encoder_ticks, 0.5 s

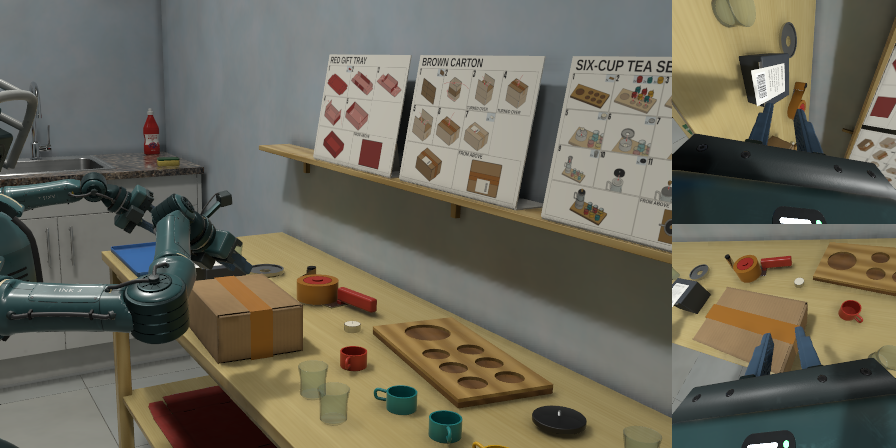R joints 89 24 -75 107 -125 69 49, 526 46 207, 64 46 -62, 59 -81 1, 31. L joints 91 110 -83 112 -98 41 88, 433 555 182, 83 9 -55, 55 -19 81, 30. Torso joints 262. Base. Camera 265 -1431 616, 29 93 -21, 95 -30 1
3063,2319,1199,3263,631,2832,2608,31,3084,3300,1099,3321,937,2516,3046,30,262,0,0,2048

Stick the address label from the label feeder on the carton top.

3063,2320,1199,3264,631,2831,2608,31,3084,3300,1100,3321,936,2517,3047,30,262,-6,-3,2071
